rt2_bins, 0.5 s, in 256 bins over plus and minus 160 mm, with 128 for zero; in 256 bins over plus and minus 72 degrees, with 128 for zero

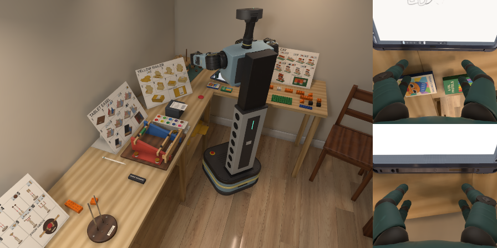R 567 -319 50, -1 0 -100, 83 56 -1, 100, tips 19 -58 131, 19 58 131, -19 58 131, -19 -58 131. L 396 -68 51, 0 0 -100, -83 -56 0, 100, tips 19 58 131, 19 -58 131, -19 -58 131, -19 58 131. Base. Camera -1316 1054 1212, 70 -32 -64, -41 -91 1

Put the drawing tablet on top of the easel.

0 125 131 109 128 128 128 27 128 128 128 128 128 128 128 128 128 128 128 128 130 124 109 128 128 128 27 128 128 128 128 128 128 128 128 128 128 128 128 128 128 128
